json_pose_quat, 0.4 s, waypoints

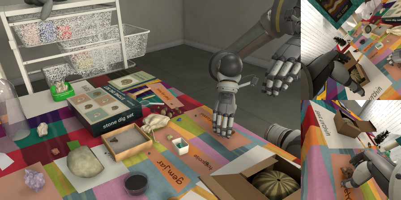R 590 -124 24, 0 0 -100, 77 63 0, 54, tips 13 8 105, 18 74 105, 3 75 105, -10 73 102, -23 74 91. L 597 24 234, 0 0 -100, -100 0 0, 81, tips 13 10 103, 18 -89 104, 3 -90 105, -11 -90 102, -24 -88 86. Camera 1080 311 475, -40 -79 -47, -86 50 -9
{"right": {"position": [0.590, -0.124, 0.024], "rotation": [0.002, 0.427, 0.904, 0.000], "gripper": 0.054, "thumb": [0.013, 0.008, 0.105], "index": [0.018, 0.074, 0.105], "middle": [0.003, 0.075, 0.105], "ring": [-0.010, 0.073, 0.102], "little": [-0.023, 0.074, 0.091]}, "left": {"position": [0.597, 0.024, 0.234], "rotation": [0.000, 0.707, -0.707, 0.000], "gripper": 0.081, "thumb": [0.013, 0.010, 0.103], "index": [0.018, -0.089, 0.104], "middle": [0.003, -0.090, 0.105], "ring": [-0.011, -0.090, 0.102], "little": [-0.024, -0.088, 0.086]}}

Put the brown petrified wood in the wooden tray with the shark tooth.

{"right": {"position": [0.590, -0.125, 0.016], "rotation": [0.003, 0.428, 0.904, 0.001], "gripper": 0.044, "thumb": [0.013, 0.009, 0.104], "index": [0.018, 0.072, 0.105], "middle": [0.003, 0.072, 0.105], "ring": [-0.010, 0.071, 0.102], "little": [-0.023, 0.073, 0.092]}}
